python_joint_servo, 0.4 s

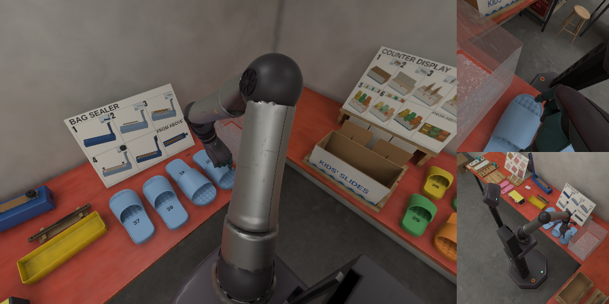R joints 53 35 37 103 141 -69 1, 417 -233 896, 32 -14 -94, -94 -12 -31, 68, tips 15 -10 123, 15 102 125, 7 43 74, -10 41 66, -22 40 59. Torso joints 642. Base. Head -42 48. Camera 0 100 1527, 50 -45 -74, -67 -74 0
arm.servo_j([0.916, 0.618, 0.650, 1.794, 2.457, -1.208, 0.020])
arm.gripper.move(0.068)
arm.move_thumb(0.015, -0.010, 0.123)
arm.move_index(0.015, 0.102, 0.125)
arm.move_middle(0.007, 0.043, 0.074)
arm.move_ring(-0.010, 0.041, 0.066)
arm.move_little(-0.022, 0.040, 0.059)
torso.move(0.642)
base.move(0.000, 0.000, 0.000)
head.move(-0.732, 0.837)

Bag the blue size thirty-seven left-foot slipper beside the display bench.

arm.servo_j([0.901, 0.652, 0.634, 1.799, 2.433, -1.180, 0.043])
arm.gripper.move(0.067)
arm.move_thumb(0.015, -0.010, 0.124)
arm.move_index(0.015, 0.104, 0.125)
arm.move_little(-0.021, 0.040, 0.059)
